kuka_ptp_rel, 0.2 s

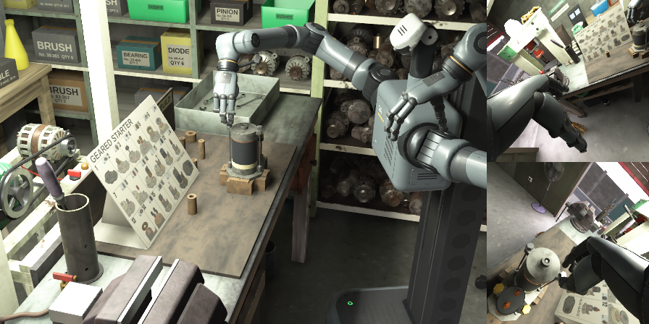R joints 96 72 -71 97 128 -66 -31, 581 -114 1038, 2 5 -100, 25 97 5, 20, tips 17 29 124, 25 65 125, 6 65 125, -13 40 67. L joints -65 83 136 114 126 -115 25, 207 421 1249, 0 1 -100, -100 0 0, 96, tips 17 13 122, 29 -106 123, 6 -107 125, -18 -107 121. Torso joints 515. Base. Camera 675 1584 1848, -7 -87 -49, -100 8 -1

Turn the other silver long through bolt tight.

R: PTP_REL {A1 -1.96, A2 -5.05, A3 3.25, A4 -7.95, A5 3.93, A6 -9.26, A7 -13.42}
R: GRIP(19.5)
